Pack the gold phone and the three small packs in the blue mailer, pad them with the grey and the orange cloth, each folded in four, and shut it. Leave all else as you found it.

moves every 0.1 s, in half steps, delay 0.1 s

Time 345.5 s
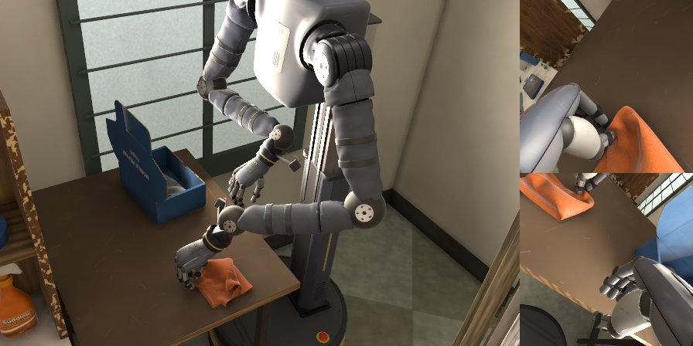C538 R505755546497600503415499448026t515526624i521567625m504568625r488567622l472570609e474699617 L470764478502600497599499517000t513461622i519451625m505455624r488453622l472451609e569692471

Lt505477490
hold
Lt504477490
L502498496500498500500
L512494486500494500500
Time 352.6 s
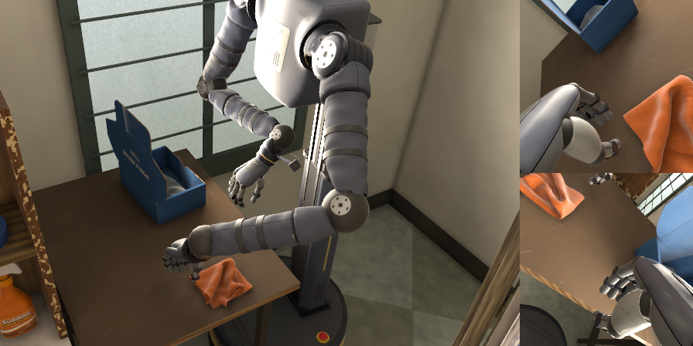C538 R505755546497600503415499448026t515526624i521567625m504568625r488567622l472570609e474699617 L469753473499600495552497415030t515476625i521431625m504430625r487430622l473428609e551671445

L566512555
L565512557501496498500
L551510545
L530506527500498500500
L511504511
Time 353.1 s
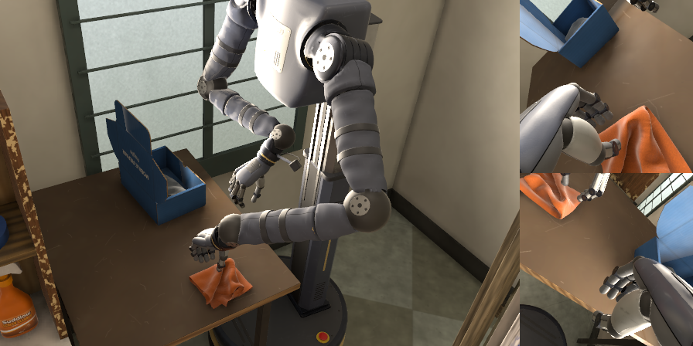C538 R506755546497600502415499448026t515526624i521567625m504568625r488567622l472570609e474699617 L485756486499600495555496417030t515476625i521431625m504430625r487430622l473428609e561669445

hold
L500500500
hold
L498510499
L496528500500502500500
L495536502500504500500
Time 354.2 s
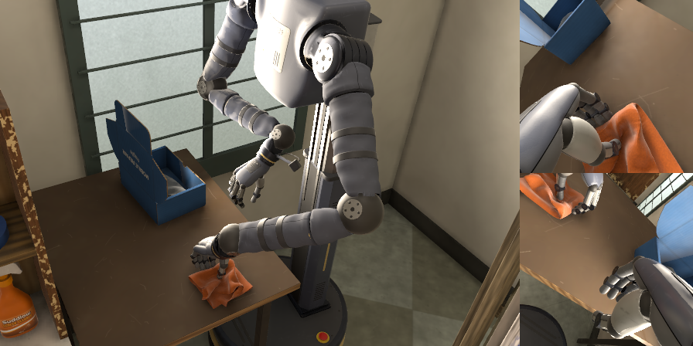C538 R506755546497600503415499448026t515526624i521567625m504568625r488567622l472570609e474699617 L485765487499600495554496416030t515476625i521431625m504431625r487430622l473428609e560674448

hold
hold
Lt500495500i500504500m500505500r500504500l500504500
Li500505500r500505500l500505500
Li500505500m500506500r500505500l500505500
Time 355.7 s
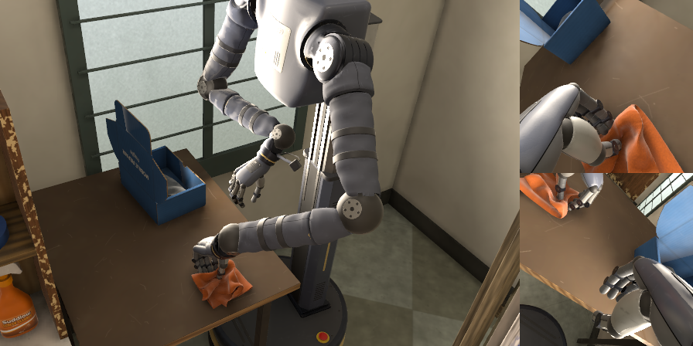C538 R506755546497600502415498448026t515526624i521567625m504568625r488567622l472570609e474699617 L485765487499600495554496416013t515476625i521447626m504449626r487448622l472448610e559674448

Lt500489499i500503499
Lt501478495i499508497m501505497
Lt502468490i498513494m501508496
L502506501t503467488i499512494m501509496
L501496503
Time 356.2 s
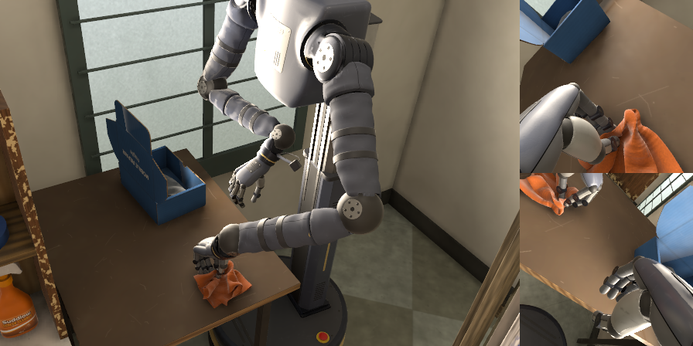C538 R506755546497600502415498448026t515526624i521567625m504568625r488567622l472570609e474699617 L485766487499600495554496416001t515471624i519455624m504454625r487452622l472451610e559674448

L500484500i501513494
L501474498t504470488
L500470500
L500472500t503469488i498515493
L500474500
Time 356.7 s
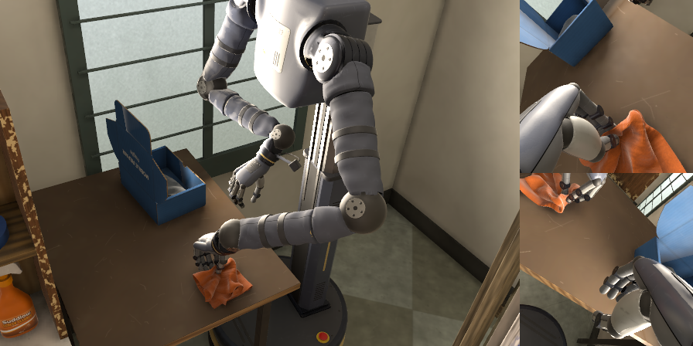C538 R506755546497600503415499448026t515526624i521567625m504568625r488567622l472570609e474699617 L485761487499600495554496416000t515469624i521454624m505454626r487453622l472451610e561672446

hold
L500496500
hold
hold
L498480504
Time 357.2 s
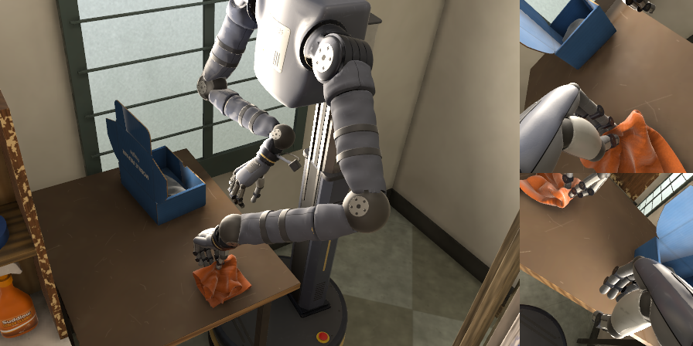C538 R506755546497600503415499448026t515526624i521567625m504568625r488567622l472570609e474699617 L485757487499600495554496416000t515468625i522454624m505453626r487453622l472451610e561670445

L495456507
L494440510e499472480
L491432516
L486426523502500501500
L482426534504498502500
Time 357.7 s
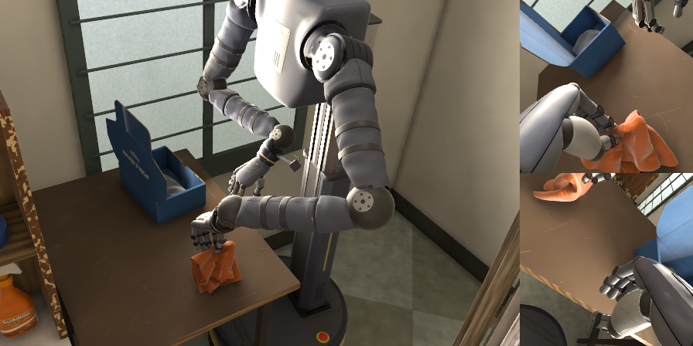C538 R506755546497600503415499448026t515526624i521567625m504568625r488567622l472570609e474700617 L484746489499600495554496416000t515468625i522454624m505453626r487453622l472451610e562665442

L477434547504494502500
L468440556504492502500
L467446560503494503500
L468454558503494503500
L475466546504494502500
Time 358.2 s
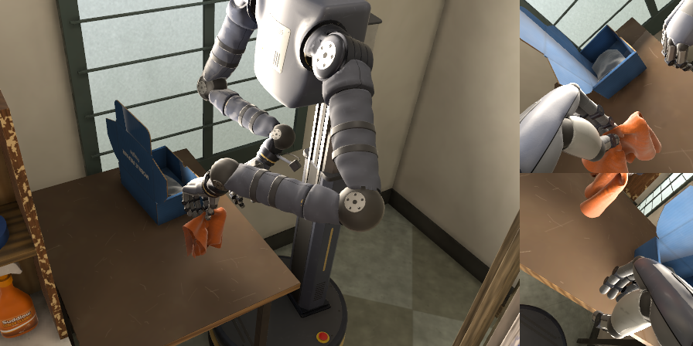C538 R506755546497600503415499448026t515526624i521567625m504568625r488567622l472570609e474700617 L477728502497600498558500418000t515468625i522454624m505453626r487453622l472451610e557666442

L484476533504496502500
L493488517
hold
hold
hold
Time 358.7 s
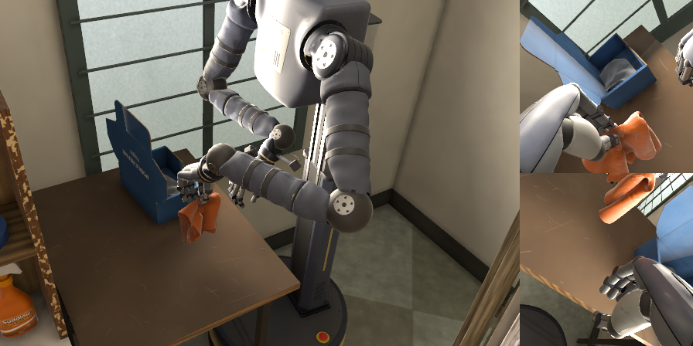C538 R506755546497600502415499448026t515526624i521567625m504568625r488567622l472570609e474700617 L473722510496600500560502420000t515468625i522454624m505453626r487453622l472451610e552670444

hold
hold
hold
hold
hold
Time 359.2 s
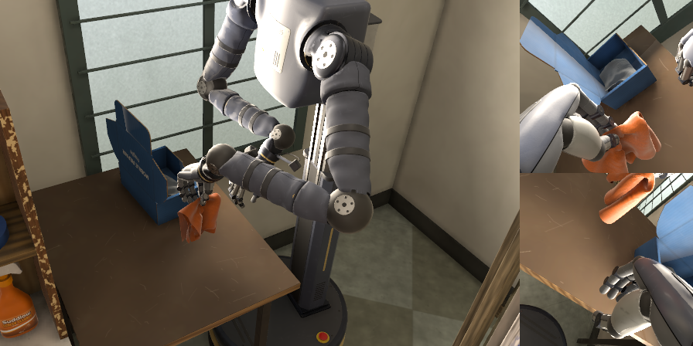C538 R506755546497600503415499448026t515526624i521567625m504568625r488567622l472570609e474700617 L473722510496600500560502420000t515468625i522454624m505453626r487453622l472451610e552670444

hold
L518488508
L537476522
L539468542
L526468563
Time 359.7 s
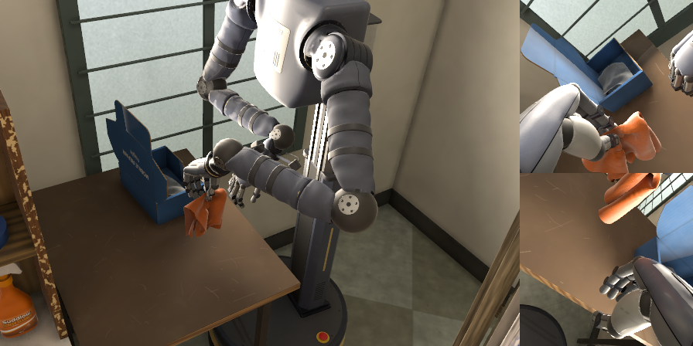C538 R505755546497600503415499448026t515526624i521567625m504568625r488567622l472570609e474700617 L476720512496600500560502420000t515468625i522454624m505453626r487453622l472451610e555669444

L487480575
L448494578
L431500580
L431500580
L433500578
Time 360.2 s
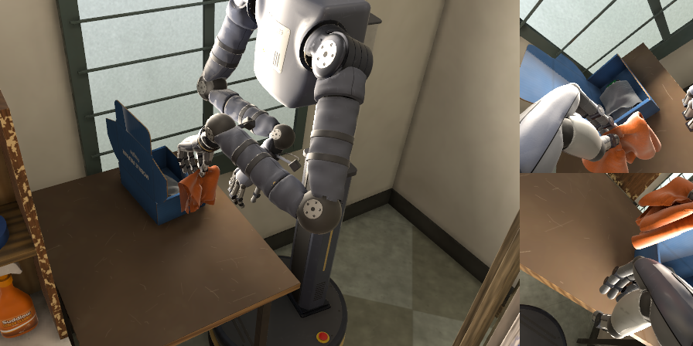C538 R505755546497600503415499448026t515526624i521567625m504568625r488567622l472570609e474700617 L469716533496600500560502420000t515468625i522454624m505453626r487453622l472451610e540681454

L435498579
L435498579
L434504577
L445526566
L458546550
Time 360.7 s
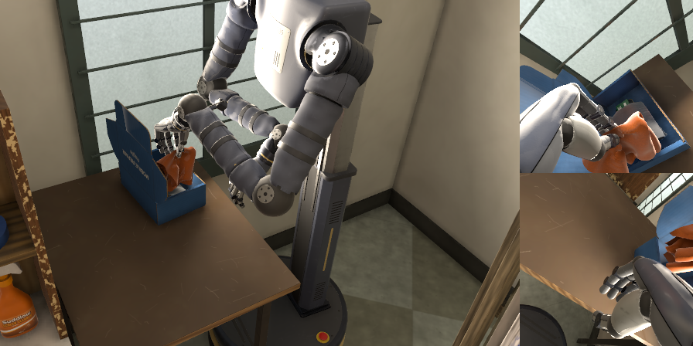C538 R506755546497600503415499448026t515526624i521567625m504568625r488567622l472570609e474700617 L453716552497600499560502420000t515468625i522454624m505453626r487453622l472451610e517688474

L473562534
L481570525
L480564527
L476554533500500500500
L471546538498500499500
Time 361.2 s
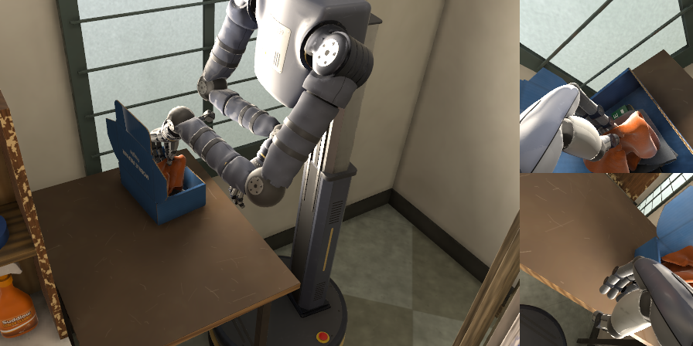C538 R506755546497600503415499448026t515526624i521567625m504568625r488567622l472570609e474700617 L444732563496600500560502420000t515468625i522454624m505453626r487453622l472451610e513691485

L471540538496500498500
L472534536492500494500
L476532533488498493500e457482547
L476532533487498490500e448470543
L474530531485500489500e444464546
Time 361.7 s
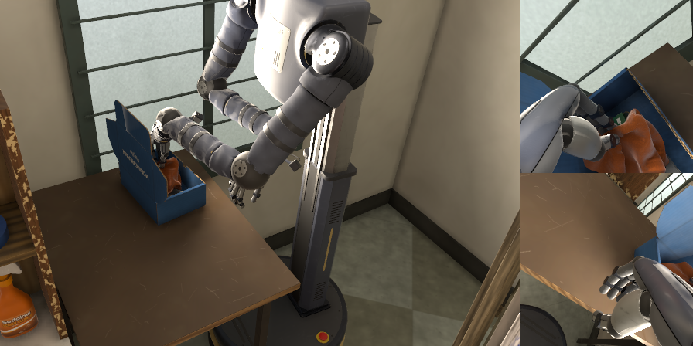C538 R506755546497600503415499448026t515526624i521567625m504568625r488567622l472570609e474700617 L436744573502600492560493421000t515468625i522454624m505453626r487453622l472451610e504690498

L477526529485500489500e447462550
L481522525487498490500e455464546
L490512513e475478529
L498502504498500499500
hold
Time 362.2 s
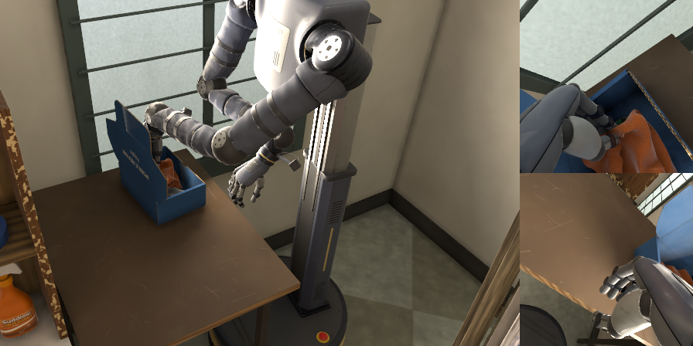C538 R505755546497600502415499448026t515526624i521567625m504568625r488567622l472570609e474699617 L432749579510598482560479423000t515468625i522454624m505453626r487453622l472451610e492681510

hold
L500500500
hold
hold
hold
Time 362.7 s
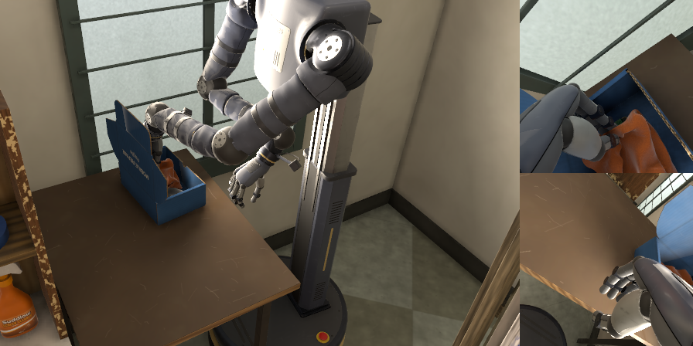C538 R506755546497600502415499448026t515526624i521567625m504568625r488567622l472570609e474699617 L432749579510598482560480422000t515468625i522454624m505453626r487453622l472451610e492681510

hold
hold
hold
hold
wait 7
L501504498507500505500e501502481
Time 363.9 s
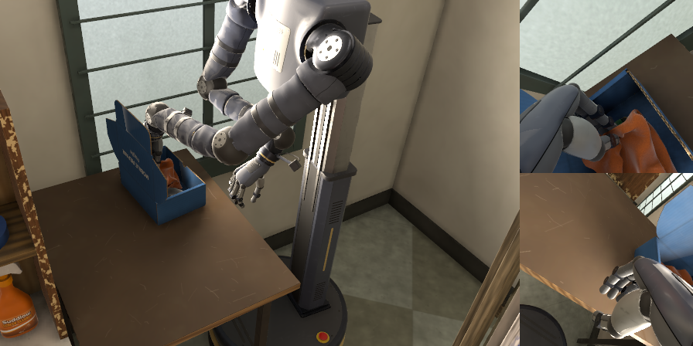C538 R506755546497600502415499448026t515526624i521567625m504568625r488567622l472570609e474699617 L432749579510598482560480422000t515468625i522454624m505453626r487453622l472451610e492681510

L501510498514500512500e506506464
L502514494520500515500e519514460
L503512497522502515500
L503512497520502515500
L503510499515500511500
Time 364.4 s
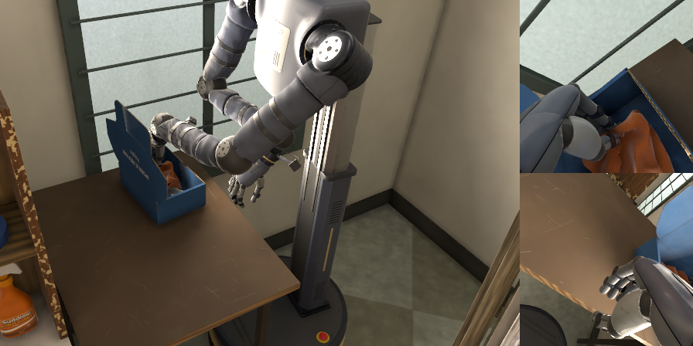C538 R505755546497600503415499448026t515526624i521567625m504568625r488567622l472570609e474699617 L432752579500600495560496420000t515468625i522454624m505453626r487453622l472451610e496683503

L501506498508500506500
hold
hold
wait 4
Lt502475491i498509496m500503497r500497500l499497500
Lt501490497i499494501m499491499r500492500l498489501
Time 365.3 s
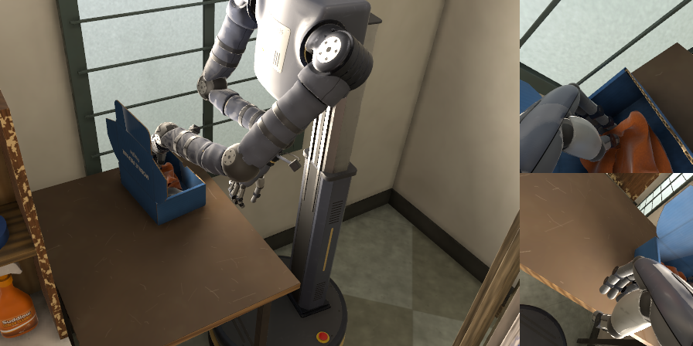C538 R506755546497600502415499448026t515526624i521567625m504568625r488567622l472570609e474699617 L432753579494600502560505420000t515468625i522454624m505453626r487453622l472451610e499686500

Lt500503500i499482501m499479502r499483500l499483500
Lt500508500i499482500m500486499r500486500
Lt500510501i500484499m500489499r501491499l501493499
Li500494500m500496499r501494500l501495499
Lt500502500m500498500
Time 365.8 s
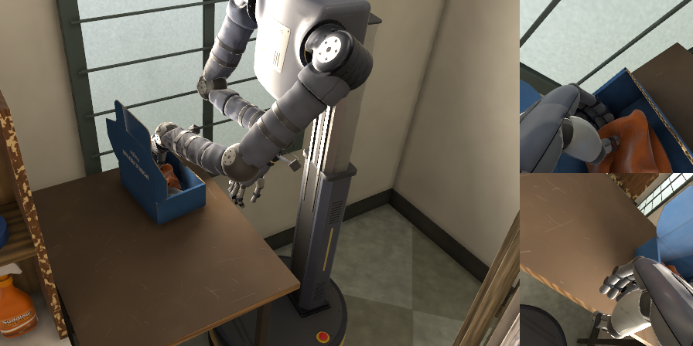C538 R506755546497600502415499448026t515526624i521567625m504568625r488567622l472570609e474699617 L432753579494600502560505420020t515471624i521436625m504436625r487437622l471434610e499686500

hold
Li500501500
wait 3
L500498500
L500496500
L499482502
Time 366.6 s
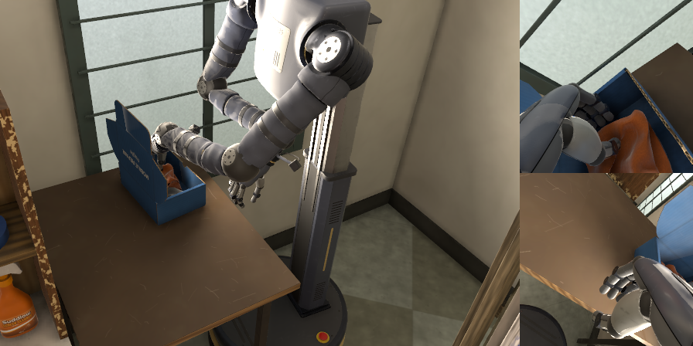C538 R506755546497600502415499448026t515526624i521567625m504568625r488567622l472570609e474699617 L432753579494600502560505420026t515474624i521433625m504433625r488432622l472430609e499686500

L499462502e487486484
L501444498e483480473
L505434493498500499500e486480471
L520440478497500497500
L538452461495500496500
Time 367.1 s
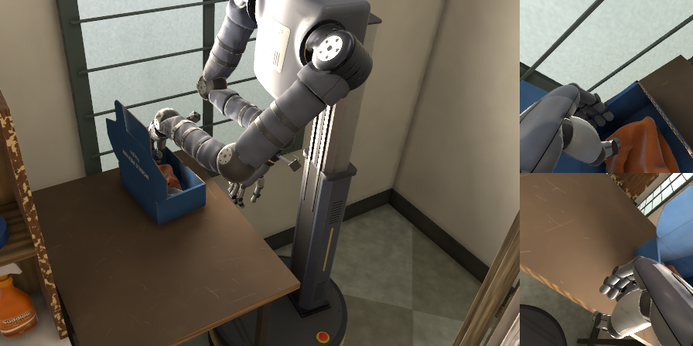C538 R505755546497600502415499448026t515526624i521567625m504568625r488567622l472570609e474699617 L433740578494600501560504420026t515474624i521433625m504433625r488432622l472430609e496682495

L555478445497502497500
L566500434500504496500
L570514429
L569514431502504496500
L568514435502504496500
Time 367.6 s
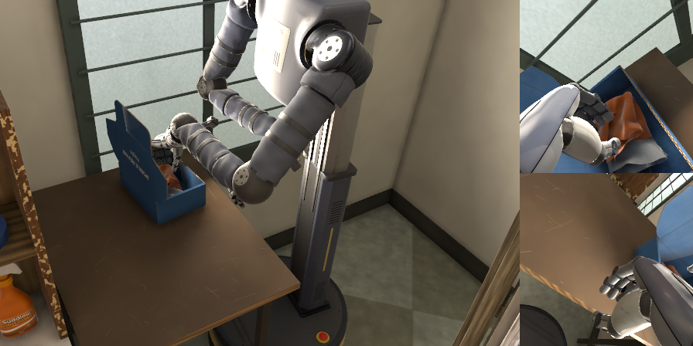C538 R506755546497600503415499448026t515526624i521567625m504568625r488567622l472570609e474699617 L449737562497600500559501419026t515474624i521433625m504433625r488432622l472430609e506682477

L564512438500504496500
L551510450
L536508465
L521506481501502498500
hold
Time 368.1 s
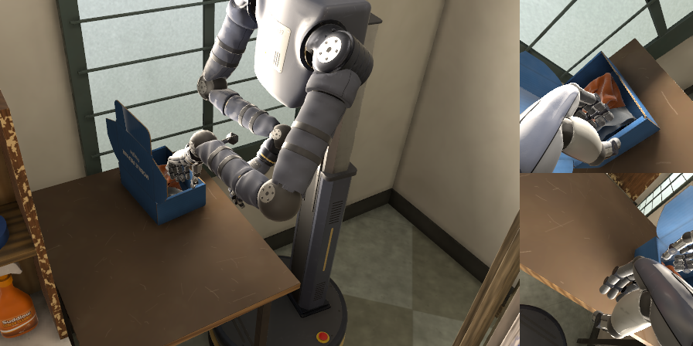C538 R506755546497600503415499448026t515526624i521567625m504568625r488567622l472570609e474699617 L462740549499600500557501418026t515474624i521433625m504433625r488432622l472430609e519681463

hold
hold
L499516502i500499500m500499500r500499500l500499500
L500532500498500499500
L500538500e499506508
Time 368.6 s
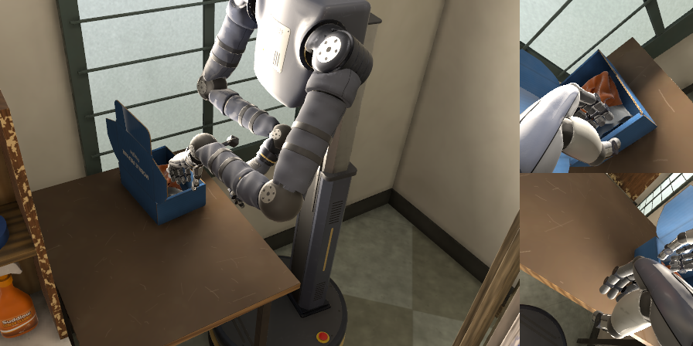C538 R506755546497600503415499448026t515526624i521567625m504568625r488567622l472570609e474699617 L463742548500600500556500417027t515474624i521432625m504432625r488431622l472430609e520681462

L498534499e499506508
L498530499e501506507
L502526501
L502516501
hold
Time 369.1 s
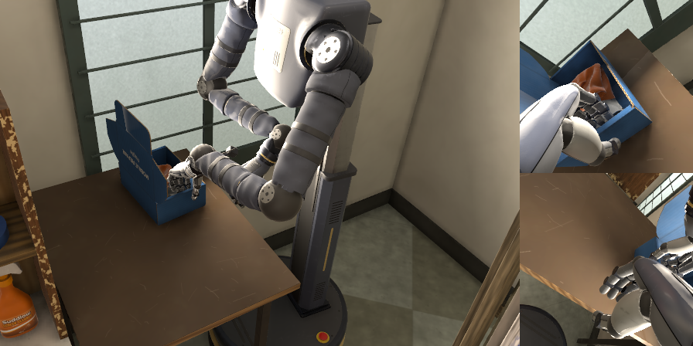C538 R506755546497600502415499448026t515526624i521567625m504568625r488567622l472570609e474699617 L463750548500600500556500417027t515474624i521432625m504432625r488431622l472429609e520683464

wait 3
Rt500496500i500504500m500504500r500505500l500504500 Lt500496500i500504500m500504500r500505500l500504500
Rt500487500i500513500m500513500r500512500l500513500 Li500505500m500505500l500505500
Rt500486500i500514500m500514500r500512500 Lt500496500i500505500m500505500r500506500l501505500
Rr500510499 Lt500496500i500505500m500505500r500506500l501505500
Rl500504500 Li500505500m500505500r500506500l500504500
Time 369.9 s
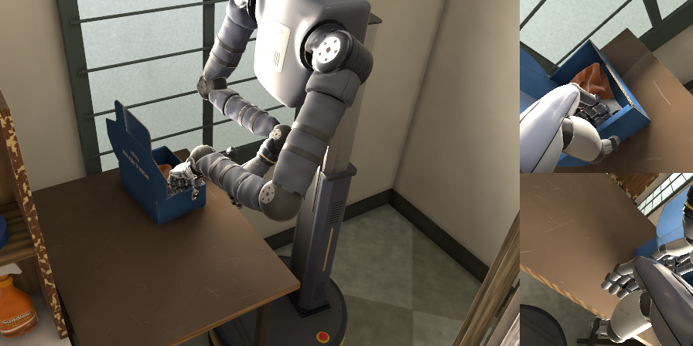C538 R506755546497600502415499448043t515518625i521576625m504576625r488576622l472579610e474699617 L463751548500600500556500417020t515471624i521436625m504436625r488435622l472433609e520683464

Lt500496500i500505500m500505500r500506500l500504500
Lt500496500i500501500m500505500r500506500l500504500
Lt500496500m500505500r500506500l500504500
L500500500t500498500m500505500r500503499l500504500
Lt500496498i500504499m500501499l500505500
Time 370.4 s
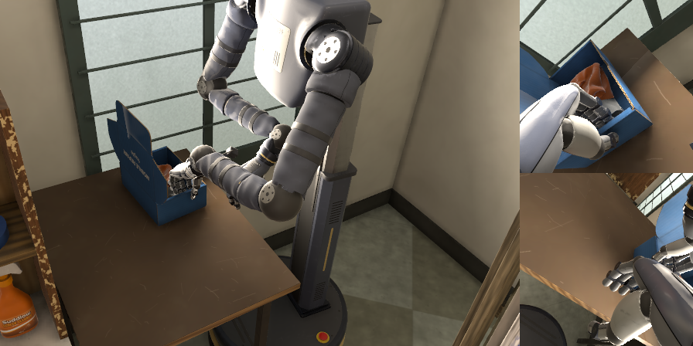C538 R506755546497600502415499448056t515512624i521582625m504582625r488583621l472585610e474699617 L463751548500600500556500417008t515466624i521441626m504443625r488444622l473440609e520683464

Lt501488496i500508498m500501498r500503499
Lt502482493i499510496m500503497r500503499
R498496499 L499500497t502482494i499508497m500504498
R485482500 L498498478m501505498r501504498
R469466502 L499498456499502502500t501483494
